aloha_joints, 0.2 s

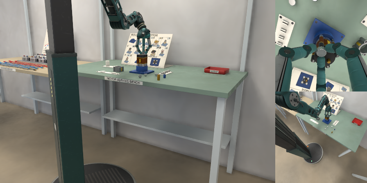R joints -42 35 69 -42 -108 -90, 477 267 1002, 0 0 -100, -51 86 0, 22, tips 0 -20 152, 16 9 153, -17 10 152. Torso joints 826. Base. Camera -300 -1185 1166, 43 86 -26, 89 -45 0
[-0.736, 0.613, 1.212, -0.725, -1.893, -1.579, 0.15, 0.000, -0.020, 0.152, 0.016, 0.009, 0.153, -0.017, 0.010, 0.152, 0.826, 0.000, 0.000, 0.000]

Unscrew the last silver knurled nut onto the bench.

[-0.736, 0.611, 1.211, -0.724, -1.886, -1.584, 0.01, 0.000, -0.009, 0.147, 0.002, 0.001, 0.145, -0.003, 0.002, 0.145, 0.826, 0.000, 0.000, 0.000]
